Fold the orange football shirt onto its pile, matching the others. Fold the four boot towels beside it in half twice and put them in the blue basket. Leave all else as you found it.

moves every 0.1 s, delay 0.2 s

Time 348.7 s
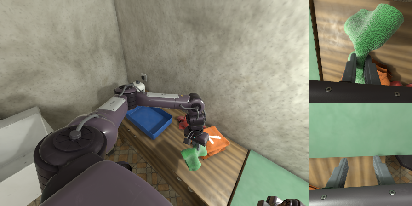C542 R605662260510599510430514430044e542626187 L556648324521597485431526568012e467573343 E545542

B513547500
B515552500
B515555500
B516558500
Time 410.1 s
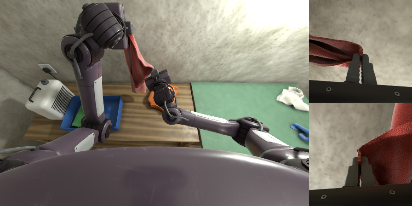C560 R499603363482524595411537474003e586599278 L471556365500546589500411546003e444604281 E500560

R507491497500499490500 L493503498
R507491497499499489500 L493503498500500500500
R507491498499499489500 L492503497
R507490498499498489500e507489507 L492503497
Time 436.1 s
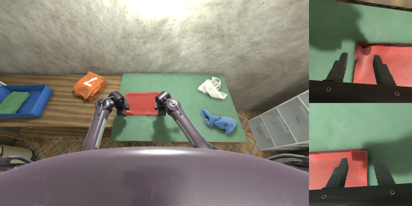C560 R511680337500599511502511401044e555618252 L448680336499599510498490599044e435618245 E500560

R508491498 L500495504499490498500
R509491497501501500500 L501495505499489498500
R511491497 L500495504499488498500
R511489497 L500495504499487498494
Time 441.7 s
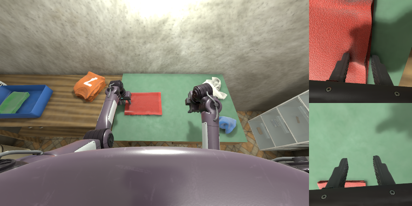C560 R553655332500599514501514401044e550619237 L447690359511599500401511500033e446610272 E500560

L503503498500500500490
L502503498500500501490
L502503498
L502504498500500500493
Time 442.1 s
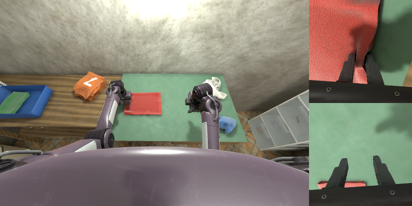C560 R552655332500599514501514401044e549619237 L448689359511599501401511500014e446610272 E500560

L503503498500500500500
L503503498500500500495
L503503498500500500495
L503503498
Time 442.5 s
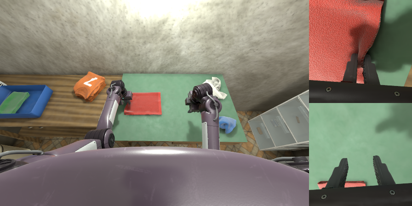C560 R553655332500599514501514401044e550619237 L449689359511599501401511500008e447610272 E500560

hold
L503503498
hold
hold
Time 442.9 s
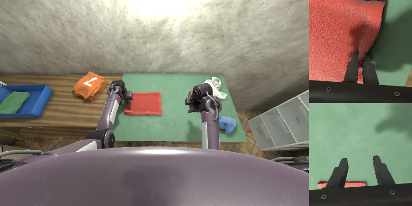C560 R553655332500599514501514401044e550619237 L450689359511599501401511500008e447610272 E500560

hold
L500499499
Le493499503
Le489498505
Le488497506
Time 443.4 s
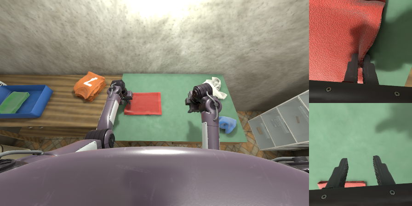C560 R553655332500599514501514401044e550619237 L450689359511599500401511500007e446610271 E500560

L500500499500500500500e489496507
Le489495508
L501500499e489495508
L502498498e493498504
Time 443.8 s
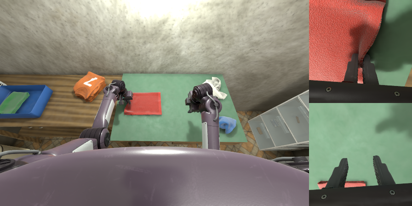C560 R553655332500599514501514401044e550619237 L450689359510599500401510500007e441610273 E500560

L504494497501500500500e499501499
L506490497501500501500
L506488498
L505486499501500500500
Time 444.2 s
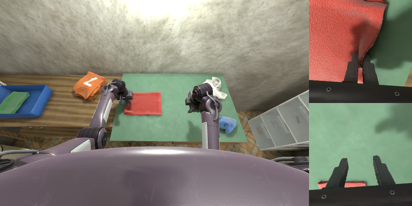C560 R553655332500599514501514401044e550619236 L451687358510600501400510500007e440610272 E500560

L506485500501500500500
L507485499501500501500
L508486499
L510486499501500501500
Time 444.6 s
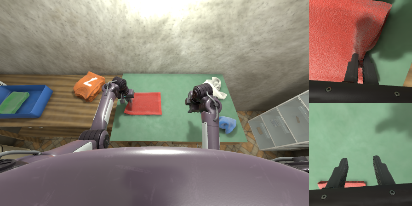C560 R553655331500599514501514401044e550619236 L454681359509600503400509500007e442611270 E500560

L511485500
L513485499502500501500
L515486499
L517487499501500501500
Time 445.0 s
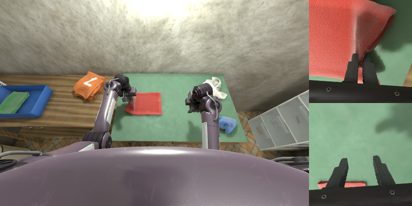C560 R553655331500599514501514401044e550619236 L460674359507600505400507500007e444612269 E500560

L518488500502500501500
L519491499
L519492499501500501500
L520493500
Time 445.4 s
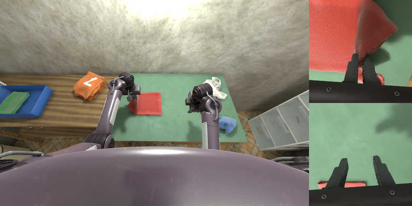C560 R553655332500599514501514401044e550619237 L468670359506600507400506500007e447612268 E500560

L521494500501500502500
L522496499
L521497499501500501500
L521499499500500501500
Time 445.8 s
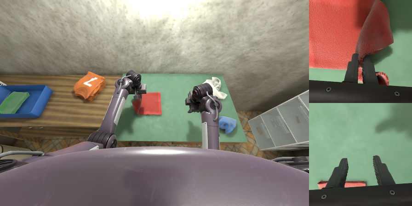C560 R553655332500599514501514401044e550619236 L476668359504600508400504500007e449611269 E500560

L521501499
L521503500499500501500
L520506499499500502500
L519506500
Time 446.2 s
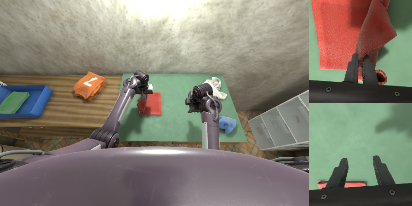C560 R553655332500599514501514401044e550619237 L487669359502600507400502499007e452609272 E500560

L518508499499500501500
L516508499499500501500
L515508499
L513508500499500500500
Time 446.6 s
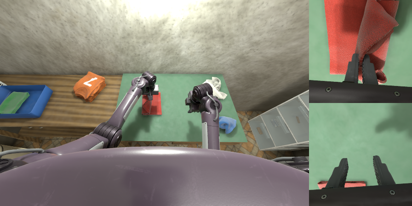C560 R553655331500599514501514401044e549619236 L494672359500600505400500499006e455607276 E500560

L511509499
L510510499499500500500
L509511499499500500500
L508510499499500500500
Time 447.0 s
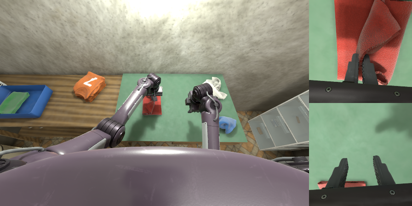C560 R553655331500599514501514401044e549619236 L499677360500600504400500499006e458604279 E500560

L507511498499500500500
L505510499
L503508499499500500500
L502504499
